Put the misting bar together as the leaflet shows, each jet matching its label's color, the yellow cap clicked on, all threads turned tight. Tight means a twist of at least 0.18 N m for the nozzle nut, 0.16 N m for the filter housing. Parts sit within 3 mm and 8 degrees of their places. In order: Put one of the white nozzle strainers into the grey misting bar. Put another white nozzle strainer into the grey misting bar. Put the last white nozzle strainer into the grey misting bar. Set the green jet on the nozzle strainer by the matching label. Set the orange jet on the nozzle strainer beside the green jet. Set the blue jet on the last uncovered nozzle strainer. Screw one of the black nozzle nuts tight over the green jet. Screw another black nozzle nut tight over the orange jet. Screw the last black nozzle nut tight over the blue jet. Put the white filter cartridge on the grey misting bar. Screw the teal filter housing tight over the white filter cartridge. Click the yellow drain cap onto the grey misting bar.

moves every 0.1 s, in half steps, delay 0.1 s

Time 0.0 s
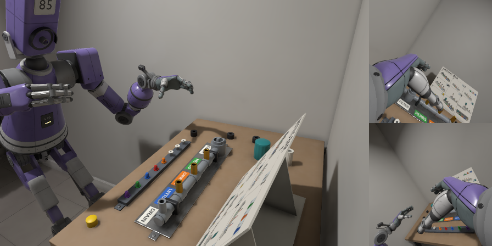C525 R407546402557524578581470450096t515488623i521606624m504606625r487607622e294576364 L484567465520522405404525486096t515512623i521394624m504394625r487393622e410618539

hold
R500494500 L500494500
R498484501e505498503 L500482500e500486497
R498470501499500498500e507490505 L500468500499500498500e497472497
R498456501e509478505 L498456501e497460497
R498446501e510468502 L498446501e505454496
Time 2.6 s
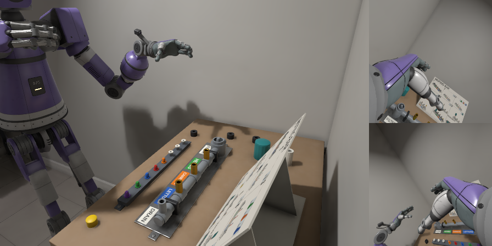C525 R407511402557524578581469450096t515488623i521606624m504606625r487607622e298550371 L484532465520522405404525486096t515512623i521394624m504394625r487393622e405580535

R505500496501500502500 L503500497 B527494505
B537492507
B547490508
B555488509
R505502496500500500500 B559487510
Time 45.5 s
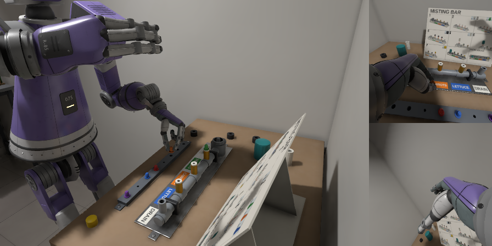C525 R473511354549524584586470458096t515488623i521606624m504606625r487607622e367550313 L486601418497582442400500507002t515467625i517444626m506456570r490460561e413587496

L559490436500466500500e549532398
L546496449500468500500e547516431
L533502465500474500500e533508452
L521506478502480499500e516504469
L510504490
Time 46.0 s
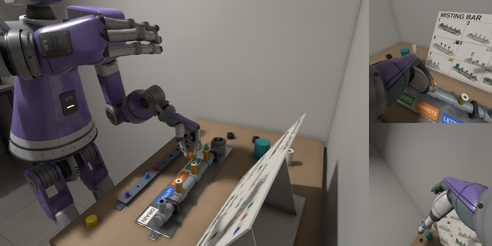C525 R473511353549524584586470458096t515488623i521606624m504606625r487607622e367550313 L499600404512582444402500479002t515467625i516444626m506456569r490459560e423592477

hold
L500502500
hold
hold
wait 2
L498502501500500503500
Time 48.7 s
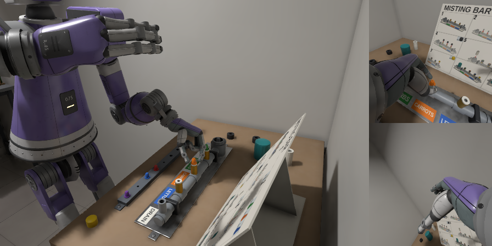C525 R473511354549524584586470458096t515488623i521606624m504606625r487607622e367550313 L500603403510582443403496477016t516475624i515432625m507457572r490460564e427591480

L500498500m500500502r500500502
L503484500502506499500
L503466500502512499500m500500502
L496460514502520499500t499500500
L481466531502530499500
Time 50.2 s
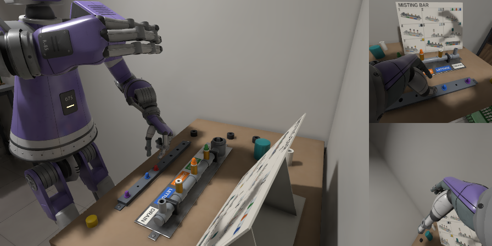C525 R473511354549524584586470458096t515488623i521606624m504606625r487607622e367550313 L465610418474585454414501551016t515475624i515431625m507457574r490460566e425570522

L495514494500514500500
L497506497
hold
L500500500
hold
hold
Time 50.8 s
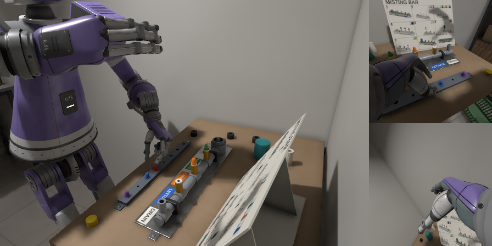C525 R473511354549524584586470458096t515488623i521606624m504606625r487607622e367550313 L464612418471585456417501556016t515475624i515431625m507457574r490460566e429569522

hold
L497510484
L493522469
L489528465
L486530467501500502500t500497500i500503500
L488528476t500495500i500505500
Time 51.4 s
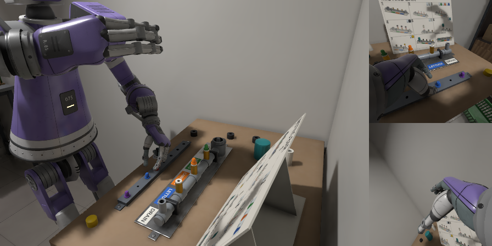C525 R473511353549524584586470458096t515488623i521606624m504606625r487607622e367550313 L463616412470585456417500556015t515475624i515431626m507457574r490460566e426576515

L490520485i500505500
Lt500496500i500505500
Lt500496500i500506500
L500500500t500496500i500506500
L500502500t500496500i501506500
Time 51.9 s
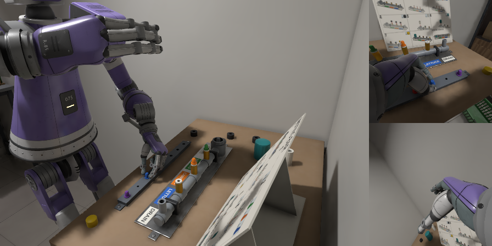C525 R473511354549524584586470458096t515488623i521606624m504606625r487607622e367550313 L461620409470585456417500556005t515468624i515440626m507457574r490460566e425578513

Lt500496500i501506500
Lt500499500i500502500
Lt500496499i500505498m500500498r500500499
Lm500500497r500500497
Lt500494499i501508498m500500497
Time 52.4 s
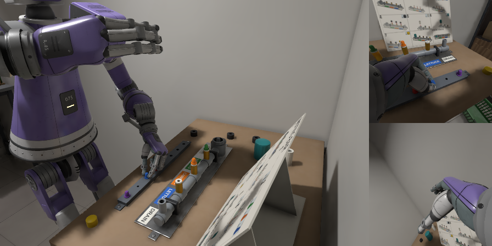C525 R473511354549524584586470458096t515488623i521606624m504606625r487607622e367550313 L461620409470585456417500556001t515466625i516443626m507457573r490460565e425578513

Lm500500497r500500497
L500488500500498500500m500500497r500499498
L500468500502494499500
L510446490500488500500
L525430474500482500500
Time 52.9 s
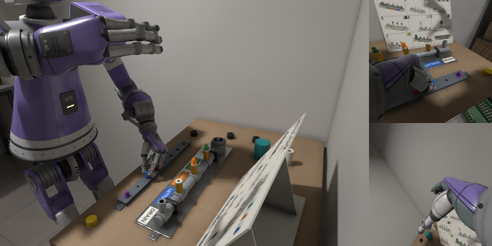C525 R473511354549524584586470458096t515488623i521606624m504606625r487607622e367550313 L461615409472585456415500553001t515466625i516444626m507457569r490459561e423579511

L546430455500478500500
L563442441500478500500
L571460432500478500500
L574474429500478500500
L566486436500478500500e538520407
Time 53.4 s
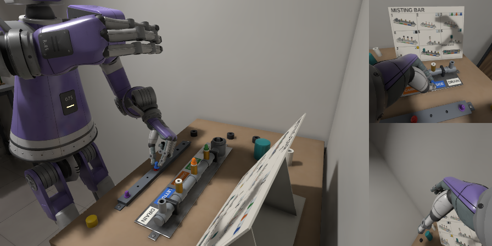C525 R473511354549524584586470458096t515488623i521606624m504606625r487607622e367550313 L476601394481585451406499535001t515466625i516444626m507457569r490459561e431589486

L555494445500478497500
L541500459500480497500
L529504472500484500500e512502464
L514506486500490500500e513498487
Lt502493498i501506498m500500499r500500499
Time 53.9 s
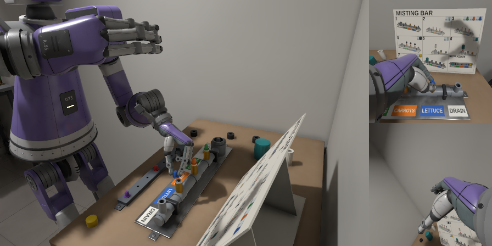C525 R472511353549524584586470458096t515488623i521606624m504606625r487607622e367550313 L488600382490585448402499519001t515466625i516444626m507457569r490459561e436591473

hold
L500500500
hold
hold
hold
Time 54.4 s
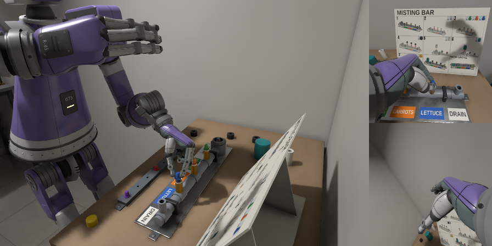C525 R473511354549524584586470458096t515488623i521606624m504606625r487607622e367550313 L489600382490585448402500518001t516466625i516443626m507457568r490459560e436591473

hold
L501500502
L503502503
L503506503
L501510502t500494498
L500510500
L500510500
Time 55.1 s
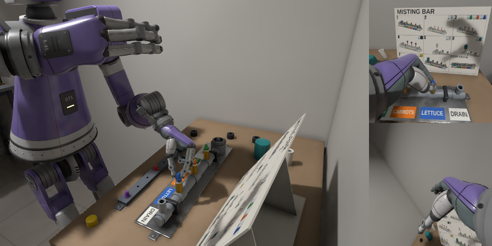C525 R473511354549524584586470458096t515488623i521606624m504606625r487607622e367550313 L489602383490585448402500518001t516466625i516443626m507457568r490459560e436591473

hold
L500504500
hold
hold
hold
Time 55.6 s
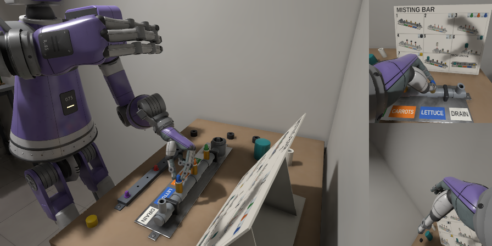C525 R473511354549524584586470458096t515488623i521606624m504606625r487607622e367550313 L489603383490585448402500518001t516466625i516443626m507457568r490459560e436591474

Lt500497499i501503499
L500500500500502500500t501500500i500501500
Lt500501500i500499500
Lt500502500i500498500
Lt500502500i500498500
Lt500503500i499497500
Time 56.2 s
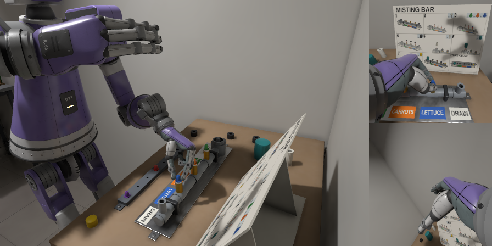C525 R473511354549524584586470458096t515488623i521606624m504606625r487607622e367550313 L489603383490585448402500519004t516468625i516442626m507457568r490459560e436591474

Lt500507500i499491500m500500502r500500502
Li499490499r500501504
Lm500500502r500501504
Li500497499m500500502r500501503
L500498500m500500502r500500502
